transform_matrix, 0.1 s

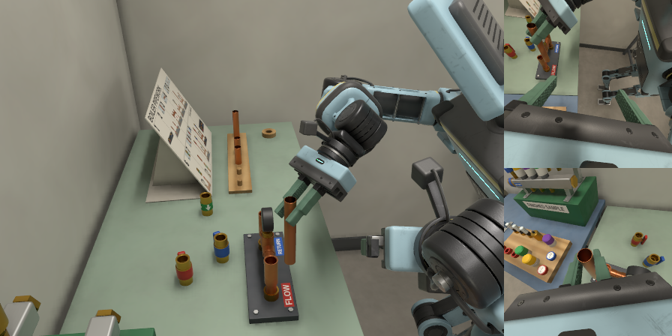R 572 122 246, 66 47 -59, 57 -82 -1, 21. L 418 288 309, -8 -74 -66, -99 10 0, 110. Base. Camera 620 707 698, 2 -86 -52, -100 0 -3
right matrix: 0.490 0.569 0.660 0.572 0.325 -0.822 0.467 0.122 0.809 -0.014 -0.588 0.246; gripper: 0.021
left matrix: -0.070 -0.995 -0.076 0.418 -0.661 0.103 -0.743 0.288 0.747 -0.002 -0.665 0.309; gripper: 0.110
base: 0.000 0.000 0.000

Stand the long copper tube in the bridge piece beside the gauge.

right matrix: 0.489 0.568 0.662 0.599 0.324 -0.823 0.467 0.109 0.810 -0.014 -0.586 0.242; gripper: 0.000
left matrix: -0.070 -0.995 -0.076 0.417 -0.661 0.104 -0.743 0.288 0.747 -0.002 -0.665 0.309
